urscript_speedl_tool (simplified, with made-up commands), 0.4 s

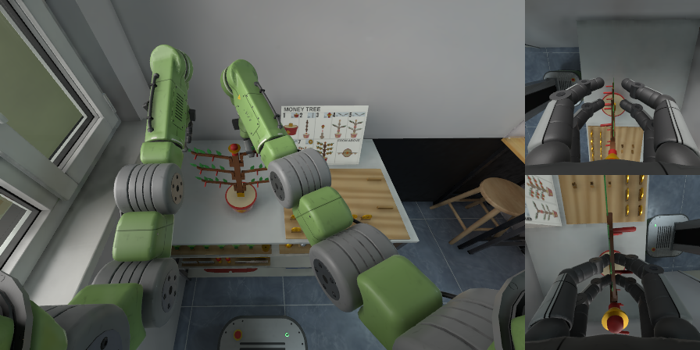R -16 536 518, 17 98 -4, -2 -3 -100, 0, tips 17 -8 145, 18 7 146, -18 8 146, -18 -7 146. L -265 499 518, -20 98 -2, 2 3 100, 24, tips 18 20 147, 18 -20 147, -18 -20 146, -18 20 147. Base. Head 0 52. Camera 888, 0 79 61, 100 0 0

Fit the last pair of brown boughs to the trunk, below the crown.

right: speedl(in_tool([-0.006, -0.006, 0.020, 0.00, 0.00, 0.00]), a=5)
right: rq_move(255)
right: set_thumb([0.003, 0.000, 0.000])
right: set_index([-0.003, 0.000, 0.000])
right: set_middle([0.000, 0.000, 0.000])
right: set_ring([0.000, 0.000, 0.000])
left: speedl(in_tool([0.000, 0.000, 0.000, 0.00, 0.00, 0.00]), a=5)
left: rq_move(207)
left: set_thumb([0.000, 0.000, 0.000])
left: set_index([0.000, 0.000, 0.000])
left: set_middle([0.000, 0.000, 0.000])
left: set_ring([0.000, 0.000, 0.000])
set_base([0.000, 0.000, 0.000])
set_head([0.00, 0.00])
